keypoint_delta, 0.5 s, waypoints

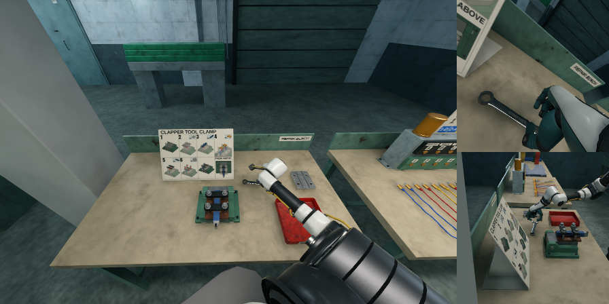R 201 669 556, 0 100 0, 13 0 99, 17, tips 17 24 107, 17 69 107, 6 43 74, -10 40 66, -22 39 60. Base. Camera 1568, 0 65 76, 100 0 0

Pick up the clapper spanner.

R498558500503500504502501495t500500500i500500500m500500500r500500499l500500500 B500500500
